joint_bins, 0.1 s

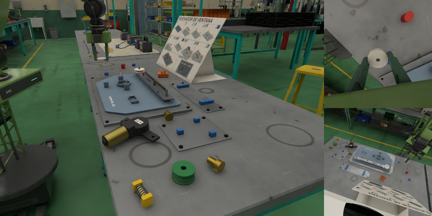R joints -8 24 129 0 27 -88, 623 77 65, 0 0 -100, 100 10 0, 48. Torso joints 561. Base. Camera 1014 -997 301, -7 90 -42, 100 7 -1

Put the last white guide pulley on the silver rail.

131 127 124 128 133 125 95 128 128 128 128
